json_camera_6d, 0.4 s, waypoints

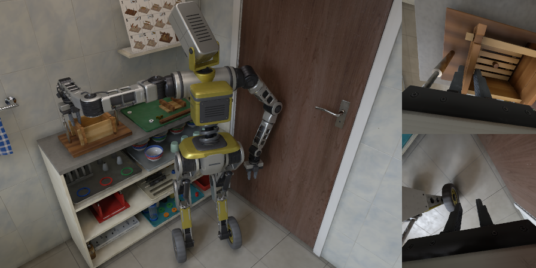R 324 272 1913, 0 84 55, 96 -15 22, 30. L -636 -59 1537, 0 83 55, 76 -36 54, 22. Base. Camera 1743, 0 -84 -55
{"right": {"position": [0.324, 0.272, 1.913], "rotation": [-0.270, -0.529, 0.804, 0.963, -0.150, 0.224], "gripper": 0.030}, "left": {"position": [-0.636, -0.059, 1.537], "rotation": [-0.652, -0.416, 0.635, 0.759, -0.361, 0.543], "gripper": 0.022}, "base": [0.000, 0.000, 0.000]}

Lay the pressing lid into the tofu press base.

{"right": {"position": [0.324, 0.272, 1.913], "rotation": [-0.270, -0.527, 0.806, 0.963, -0.150, 0.225], "gripper": 0.030}, "left": {"position": [-0.636, -0.073, 1.528], "rotation": [-0.653, -0.419, 0.631, 0.758, -0.359, 0.545], "gripper": 0.028}, "base": [0.000, 0.000, 0.000]}
